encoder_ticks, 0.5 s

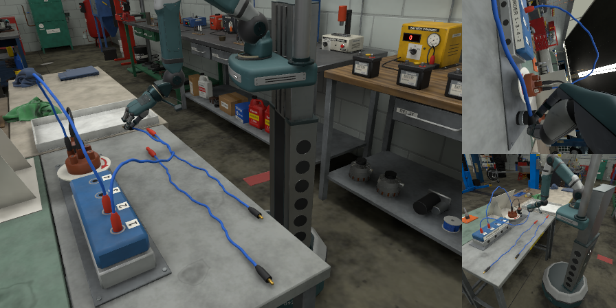R joints -12 45 133 -58 -42, 552 91 964, 54 -30 -79, 69 69 22, 4, tips 14 29 124, 17 50 125, 6 45 63. Torso joints 767. Base. Camera 415 1296 1414, -17 -88 -45, -98 21 -5
1914,2558,3564,1385,1572,4,14,29,124,17,50,125,6,45,63,767,0,0,2048

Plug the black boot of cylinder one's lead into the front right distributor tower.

1926,2458,3608,1464,1810,0,20,50,118,20,32,116,6,45,63,767,0,0,2048
